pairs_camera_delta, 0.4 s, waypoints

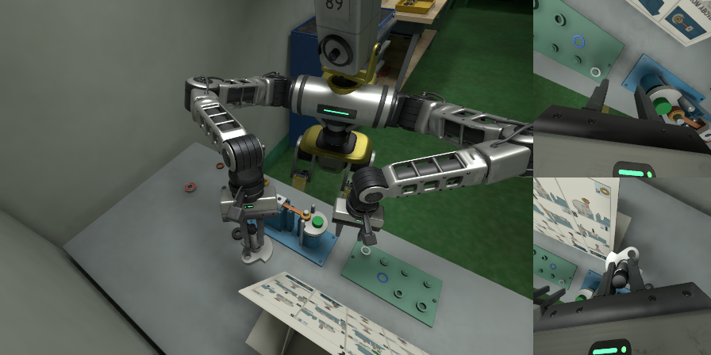R -28 138 553, 8 88 47, -100 9 -1, 20. L 223 152 674, 5 66 75, -96 -17 21, 46. Base. Camera 764, -5 -66 -75

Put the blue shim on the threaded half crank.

R: position x=+56 y=-28 z=+27 rotation rx=+1.5 ry=+17.2 rz=+19.1 grip=-20 | L: position x=+99 y=+96 z=+17 rotation rx=-0.2 ry=-0.8 rz=-1.4 | base forward=+0 left=+0 turn_left=+0.0
